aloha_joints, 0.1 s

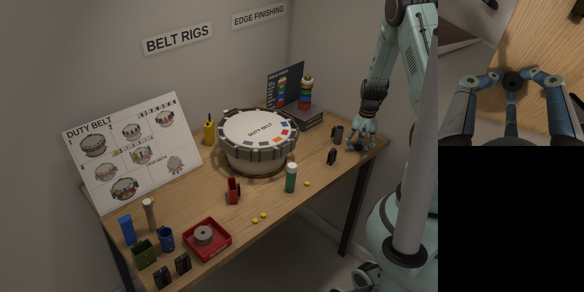R joints 36 40 117 14 18 -51, 326 -259 16, 0 0 -100, 100 4 0, 33, tips 0 -22 146, 23 13 146, -21 13 146. Torso joints 284. Camera -252 790 832, 67 -45 -59, -58 -81 -4
[0.628, 0.692, 2.043, 0.246, 0.309, -0.898, 0.23, 0.000, -0.022, 0.146, 0.023, 0.013, 0.146, -0.021, 0.013, 0.146, 0.284]

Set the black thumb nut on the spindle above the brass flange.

[0.629, 0.682, 2.046, 0.242, 0.315, -0.893, 0.12, 0.000, -0.010, 0.141, 0.008, 0.005, 0.139, -0.006, 0.004, 0.139, 0.285]
